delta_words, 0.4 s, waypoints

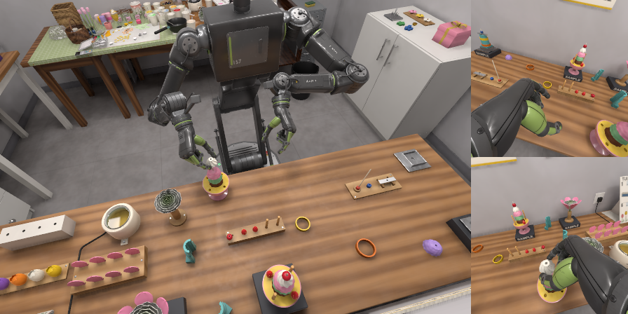R -118 614 467, 64 75 -18, -28 1 -96, 20, tips 16 22 124, 15 68 125, 6 44 65, -10 42 58, -21 41 52. L 97 636 548, -51 71 -49, -69 0 72, 39, tips 15 -10 125, 15 -84 125, 7 -43 74, -10 -40 66, -21 -40 59. Base. Camera 820, -4 79 62, 100 6 0

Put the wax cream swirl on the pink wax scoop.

R down 38 close 15t500507499i501493499m500500501r500500500l500499500 L right 0t500500500i500500500m500499499r500500500l500500500 B500500500
